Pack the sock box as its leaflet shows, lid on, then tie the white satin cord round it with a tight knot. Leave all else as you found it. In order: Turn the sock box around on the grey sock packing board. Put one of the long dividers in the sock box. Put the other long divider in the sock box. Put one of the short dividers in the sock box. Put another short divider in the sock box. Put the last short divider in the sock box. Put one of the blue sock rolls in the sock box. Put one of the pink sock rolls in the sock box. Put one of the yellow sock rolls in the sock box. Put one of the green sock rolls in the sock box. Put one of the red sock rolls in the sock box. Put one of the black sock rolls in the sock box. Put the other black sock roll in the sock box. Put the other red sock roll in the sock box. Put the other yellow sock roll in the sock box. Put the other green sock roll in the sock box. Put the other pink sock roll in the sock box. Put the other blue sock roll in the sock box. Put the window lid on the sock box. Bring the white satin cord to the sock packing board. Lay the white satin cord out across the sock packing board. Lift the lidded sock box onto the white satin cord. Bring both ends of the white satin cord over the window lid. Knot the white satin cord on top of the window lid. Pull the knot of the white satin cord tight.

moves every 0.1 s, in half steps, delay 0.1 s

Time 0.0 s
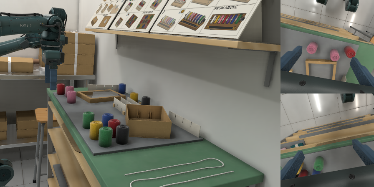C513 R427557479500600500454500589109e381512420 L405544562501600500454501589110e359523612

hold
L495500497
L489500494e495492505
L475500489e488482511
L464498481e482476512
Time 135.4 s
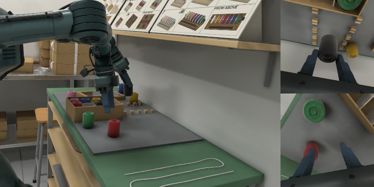C513 R483574474522598499508499600056e473498399 L491560540547586520461499592041e406509577

R517498452497494495500 L416502437493528516500
R510500469497496496500 L414502436496530509500
R506500487 L414500436497530505500
L416500437498530502500
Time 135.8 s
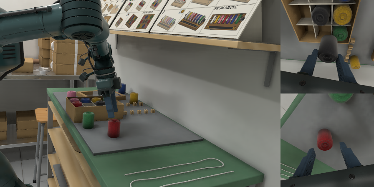C513 R486574464526597499504500600056e472497393 L472560526541591508481500598041e401508580

L426506443500526500500
L439510451500522498500
L458512465500516500500
L473510479500510500500
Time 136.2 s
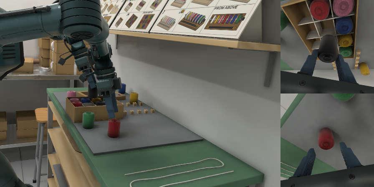C513 R486574464526597499504500600056e472497393 L459561516543590501498500600041e399509582

L488506490
hold
hold
R500506500 L508506500500502502500
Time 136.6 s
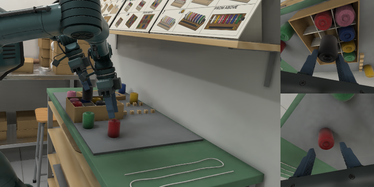C513 R486574464526597499504500600056e472497393 L455562513543590499502500600041e399509582

R500512498 L514514499
R502518498 L510528498500500502500
R504520497 L504538499e507510496
R506522499500498500500 L500544500
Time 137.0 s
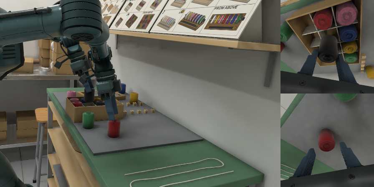C513 R486576464526597499504500600056e472498393 L457565513542591499503500600041e400511581

R506522499 L500544500
R504520499 L500538500
R504514499 L500526500
L498514500
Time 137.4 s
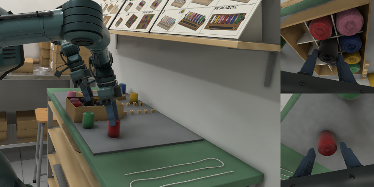C513 R487581464526597499503500600056e473500393 L457574513542591499503500600041e401515581

R500502500
hold
R500500500500500500478 L500500500500500500514
R500500500 L500500500500500500507
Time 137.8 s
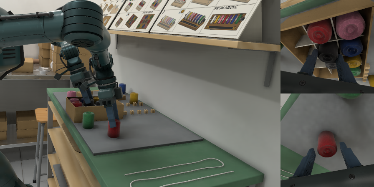C513 R487582464526597499503500600055e473501393 L457576513542591499502500600042e401516581

hold
hold
hold
hold
R500488500 L502486500
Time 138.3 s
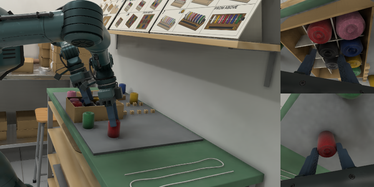C513 R488582464526597499503500600041e473501393 L457576513542591499503500600048e401516581

R498474502500500500490 L505476503
R498452509500494500500 L514474522498492502500
R496436519500486500500 L529480545497484505504
R495426538500478502500 L546490568497476507500
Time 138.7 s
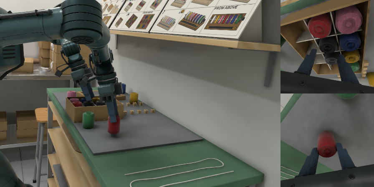C513 R487574465526597500500500600040e472496393 L459572516541591500499501600048e399513582

R493426558500472502500 L555500581498472509504
R489448580500470500500e497474558 L560504586498470509500
R486476595500468500500 L560504588498470509500
R486492603500470502500 L560504588497468507500
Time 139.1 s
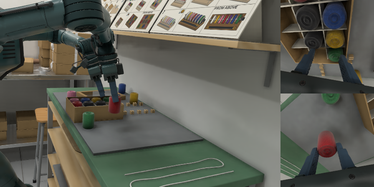C513 R485562479525597505480500598040e472492404 L471571533534594506478502598055e398513582

R486498603500470502500 L558504588497468507500
R485500601502468500500 L558504588499468506500
R487500598502466498500 L560502588501470506503
R487500596502466498500 L560502586501470504500
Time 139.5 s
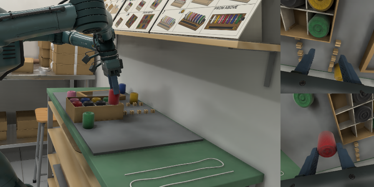C513 R482561498522597509461500592040e471494418 L482572550528595510458503591055e401514581

R487500596504466497500 L558502584501468504500
R488506586504468497500 L552502577501472504500
R491510569502474498500 L543502565501478504500
R495512546502482498500 L531502545500484502500
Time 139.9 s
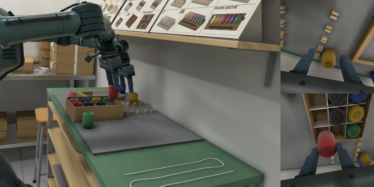C513 R479562518520597515439500579040e467499434 L494573568521597515439501579058e409515575

R495510527502490498500 L519500525502490502500
R498506513500494500500 L508498511
R501502504500498500500 L503498504502498500500
hold
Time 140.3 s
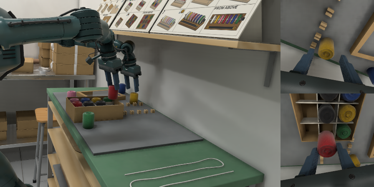C513 R478564525519597518432500573040e465501440 L499573574518597517433499574058e414515571

hold
hold
hold
R494506501 L504504501
R488516502 L507510505500500498500
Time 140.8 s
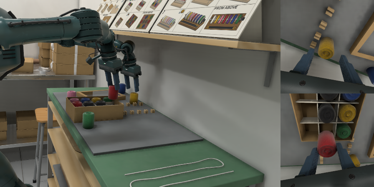C513 R478564525519597518432500573040e465502440 L499573575518597518432499574058e415515571

R490530502 L509516506
R496538501 L509518506
R500544500 L509520504
R500544500 L507522505
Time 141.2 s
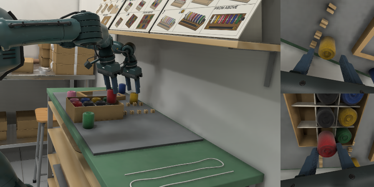C513 R477569526519597518432500573040e465504441 L501575576519597517432500574058e416517570

R500536500500502500500 L507520505
R500526500 L505514503
hold
R500504500
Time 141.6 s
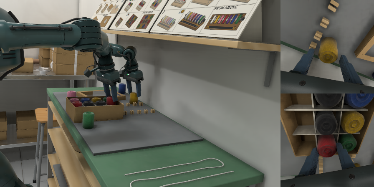C513 R477577526519597518432500574040e465508441 L502579576519597517432500574058e417519568

hold
R500500500500500500514 L500500502500500498477
R500500500500500500508
L500502500500500500500
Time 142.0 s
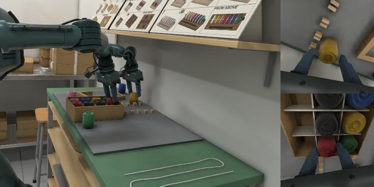C513 R477578526519597518432500574049e465508442 L502580577520597517432501574047e417519569

hold
hold
hold
hold
L500500500500500500490
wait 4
R500488500 L500488500
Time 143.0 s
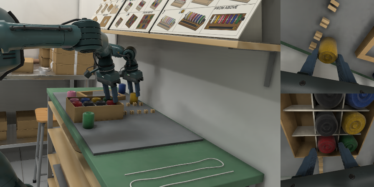C513 R477578526519597518432500574048e465508442 L502580577520597517432500574042e417519568

R501478496 L500474500
R507470476498504502500e508474478 L500460498503500495500
R515472452497510507504 L499458494508502488500
R524480428496516509500 L500468492512504479500e463478532
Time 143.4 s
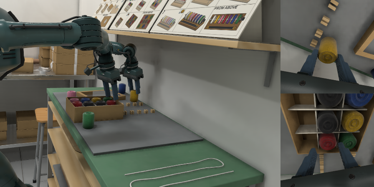C513 R477574524519597517433500574048e466506440 L502575576521596518432501574042e416517569

R528488413494518511503 L500480490515506473500e456486535
R532492404494520513500 L495486483517506470500e456490533
R530492402494522513500 L488484472515508473500
R532492402494522511500 L477472447515516481500
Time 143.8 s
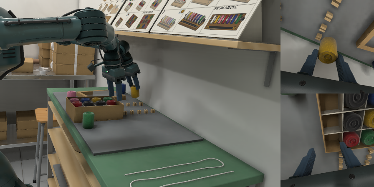C513 R483571506513598512443498582055e471502425 L502570574539588527435505576042e408513576

R532492402492522512500 L463464428512522489500
R532492402492520512500 L455462415506524501500
R530492406492520512500 L450464412503526514500
R526492415492518510500 L447474409498526523500
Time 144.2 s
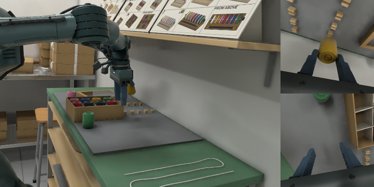C513 R491569482505600505459498591055e474501404 L493562558550582527449503586042e401509581

R522494428493516507500 L447488407495524527500
R517496450495512505500 L447498407491526528500
R510498469 L444502403491526528500
R506498487498502502500 L442502403489528527500
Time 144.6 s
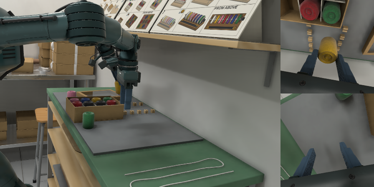C513 R495567469500600500469500595055e473501396 L482559538539591516467498594042e404506578

L442502401491528524500e523488483
R500500500e498492502 L444502401493528518500
L446500403494528511500
L450504412497526505500
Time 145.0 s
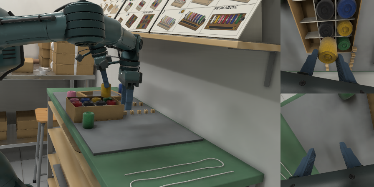C513 R496567468500600500470500595055e473500396 L471560520528596505484499599042e408504575

L459510425498522500500
L471512449500516500500
L482512469498510500500
L491508485
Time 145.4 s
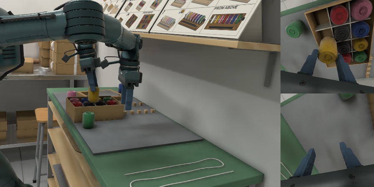C513 R496567468500600500470500595055e473500396 L461562503526596500501500600042e414505571

L499502496500502500500
hold
hold
L506506499
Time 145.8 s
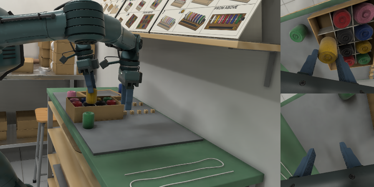C513 R496567468500600500470500595055e473500396 L461562502526597499503500600042e414505571

L510512498500498500500
L508524498
L502534500
L498540500
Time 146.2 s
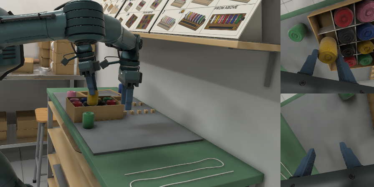C513 R496567468500600500470500595055e473500396 L462565502526597499502500600042e415506570

L498540500
L500532500
L500522500500500500515
L500512500500500500507
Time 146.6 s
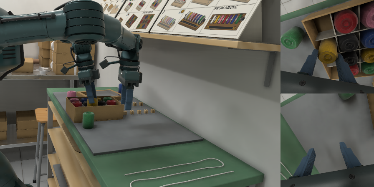C513 R496567468500600500470500595055e473500396 L462574502526597499502500600042e416511570

L500504500
hold
hold
hold
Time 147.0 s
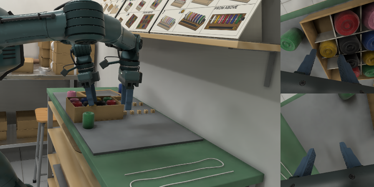C513 R496567468500600500470500595055e473500396 L462575502526597499502500600049e416511570

R489502504500504500500 L500486500
R475506507500508500500 L501474504500498502504
R452510516500514500500 L504468522500490508500
R429514524500520500500 L509472543497482515505
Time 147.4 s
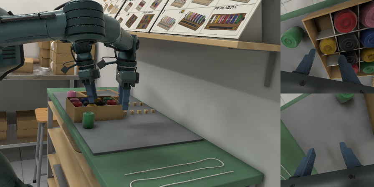C513 R492568469500600500474500596055e473500396 L462571503525597500501500600053e416510570

R410518530500526500500 L512480559496476519500
R402520532500530500500 L513486565496472523500
R408520530498528500500 L513488565496472523500
R420518526498524502500 L512490559498474521500
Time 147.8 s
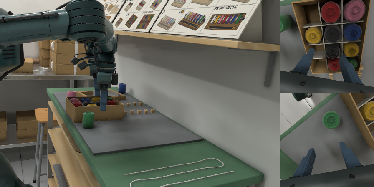C513 R473572475501600500493500600055e473499400 L465567515510599500482502598057e412508573

R443512520500518502500 L509494543499480515500e495488503
R465506511500510502500 L505496527500488510500e498490500
R485502505500504500500
L501500504
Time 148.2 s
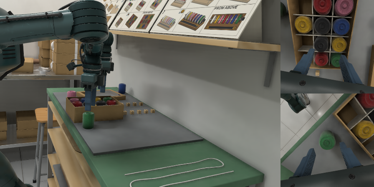C513 R462574479500600500504500600055e473499407 L466565524500600500470500595057e410507574

R500500500
hold
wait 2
R498506500
R496514501
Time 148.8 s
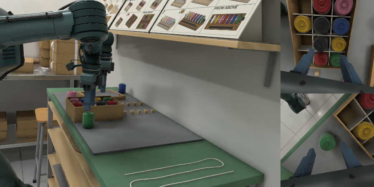C513 R462574479500600500504500600055e473499407 L466565524500600500470500595057e410507574

R496526501
R498534500e503512504
R500530500500502502500e501508506
R500520500e501506504
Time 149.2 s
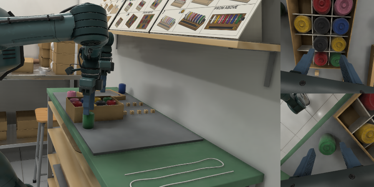C513 R461580479500600500504500600055e474501408 L466565524500600500470500595057e410507574

R500510500500500500500e501508504
Re500504502
hold
R500500500500500500479
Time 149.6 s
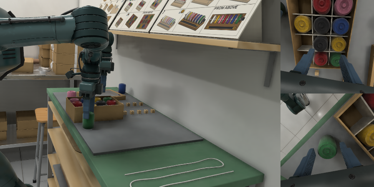C513 R461582479500600500505500600055e474502408 L466565524500600500470500595057e410507574

hold
hold
hold
hold
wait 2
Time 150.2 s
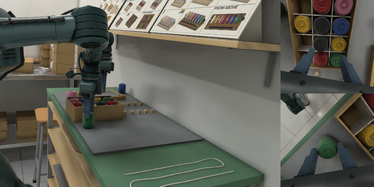C513 R461582479500600500505500600042e474502408 L466565524500600500470500595057e410507574

hold
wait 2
R500486500500500500490 L493500505502496500500
R498468502 L486502511502492498500
R494442509 L471504520504486497500
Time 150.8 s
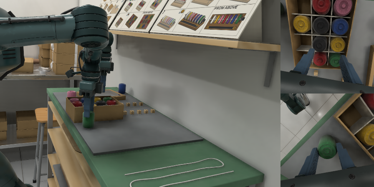C513 R461579479500600500505500600041e474501408 L465566525501600501467500594057e409507575

R487422519 L457508531507480495500
R480412531 L445508541509474492500
R472418542 L438510545509470492500
R464458556 L434510548509468494500
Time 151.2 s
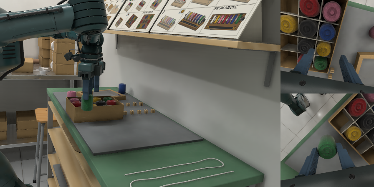C513 R457562485500600500505500600041e471492412 L454567533505600507450497587057e398507582

R462502565e487494568 L434510548509468494500
R469522551 L434510550508470490500
R482520532502500500500 L434510548506470489500
R493512514 L434510546506468491500
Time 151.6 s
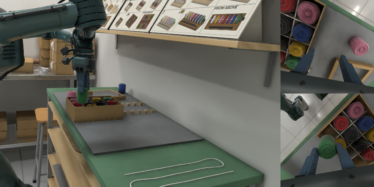C513 R451563496500600500505500600041e469493424 L440570543510599514431497573057e381509588

L436510547506470491500
R500502500 L443508544506474491500
L452508536507476493500
L466506523505484495500
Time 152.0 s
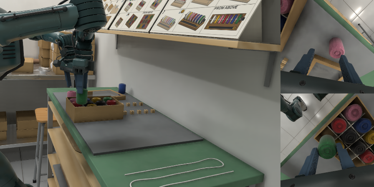C513 R450564496500600500505500600041e469493424 L428572553513597520418499557057e364512591

L478504514502490498500
L489502508
hold
hold
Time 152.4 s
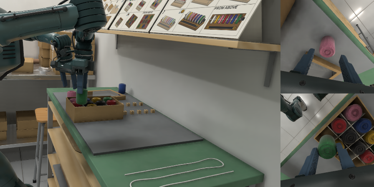C513 R450564496500600500505500600041e469493424 L425572555514597522415500553057e360513591

hold
R494506501 L502504502
R490514502 L503510505502500500500
R492526502498498500500 L504516507
R496536501 L505520507
R500542500500500500500 L505522507
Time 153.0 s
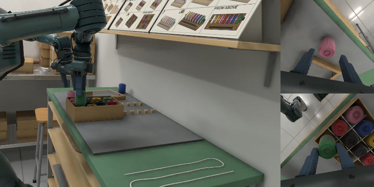C513 R449568497500600499504501600041e469496426 L425575556514596522415500553057e360514591

R502540500 L505522507
R500534500 L503520505
R500524500 L502514502
R500512500 L500508502
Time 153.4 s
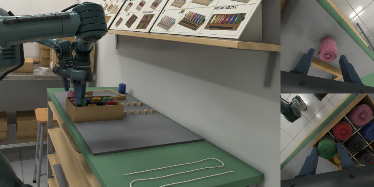C513 R449576497500600500504500600041e470500427 L426579557514597522415500553057e361515591

R500504500
hold
R500500500500500500514 L500498500500500500477
R500500500500500500507
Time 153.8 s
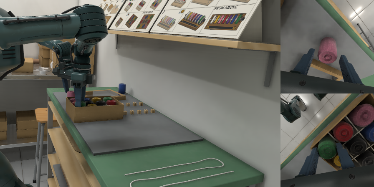C513 R449577497500600500504500600041e470500427 L426580557514596522415500553057e361515591

hold
hold
hold
hold
R500488500 L500488500500500500490
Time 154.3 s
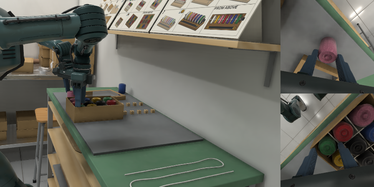C513 R449577497500600500504500600048e470500427 L426580557514596522415500553041e361515591

R499476496500500500504 L502470498500502500500
R501468473 L511448492500508500500
R503470444500500500505 L522432486498514500500
R506476419 L539424472498522502500e544466497
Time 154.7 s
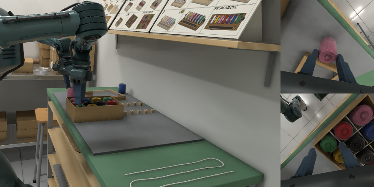C513 R449573494500600500504500600052e470497424 L427574557514596522417500555041e361513591

R506482407e507476411 L555430459500528502500
R506486409 L573456447500528500500
R504488420 L584484439498528500500
R502492440 L589500435498528500500
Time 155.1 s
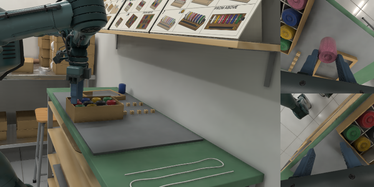C513 R450568476500600500504500600056e472493406 L438560548517597519428499570041e374506590

R503496463 L591500433498528500500
R501498484 L591500433500530498500
L591502435500532498500
R500500500 L591502435500534498500
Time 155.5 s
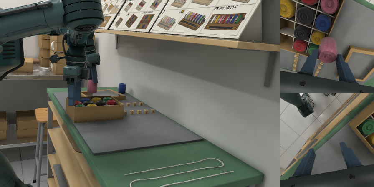C513 R451567467500600500504500600056e471492397 L457559534520597514445499583041e397504582

L587502436499534496500
L578506442501532496500e564500451
L568510452501526496500e552500455
L547512468500518498500
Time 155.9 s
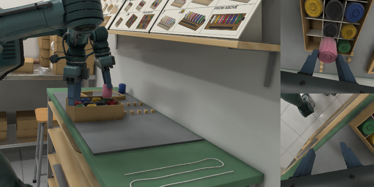C513 R451567467500600500504500600056e471492397 L477560518524597509469499595041e416504569

L527512482500512498500
L513506493
hold
L500500500
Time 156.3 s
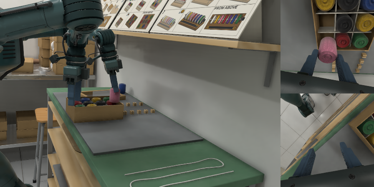C513 R451567467500600500504500600056e471492397 L483562515525597507476499597041e418505566

hold
L500502500
L504508499
L508516498498500500500
L506526499
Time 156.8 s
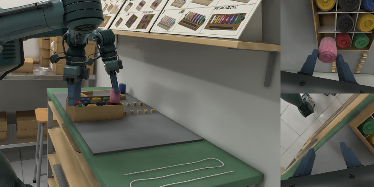C513 R451567467500600500504500600056e471492397 L483563515525597507476500597041e418505566

L502536500
L500540500
L500538500
L498532500
